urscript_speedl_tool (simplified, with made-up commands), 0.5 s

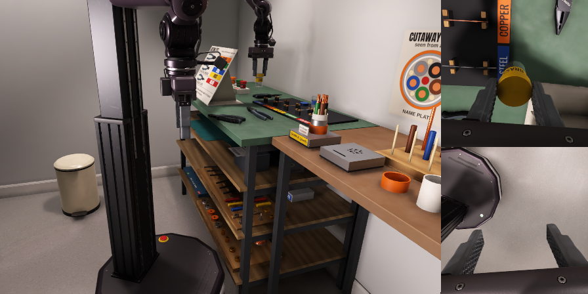R -83 205 671, 0 100 0, 25 0 -97, 75. L 191 179 1493, 0 100 -1, -94 0 -35, 40. Base. Camera 1187, 1 35 94, 100 -2 0

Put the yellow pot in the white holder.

right: speedl(in_tool([0.001, -0.001, 0.000, 0.00, 0.00, 0.00]), a=5)
right: rq_move(82)
left: speedl(in_tool([-0.177, -0.099, -0.004, 0.01, 0.00, -0.02]), a=5)
left: rq_move(186)
set_base([0.000, 0.000, 0.000])
